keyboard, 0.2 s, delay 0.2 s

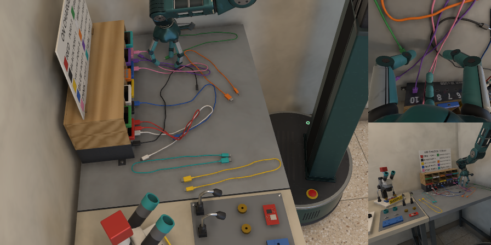R -121 1015 1102, -4 98 -20, -20 -20 -96, 64, tips 0 -41 153, 35 20 152, -35 20 152. Base. Camera 1058, -5 78 62, 100 6 0

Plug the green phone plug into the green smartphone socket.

> r1
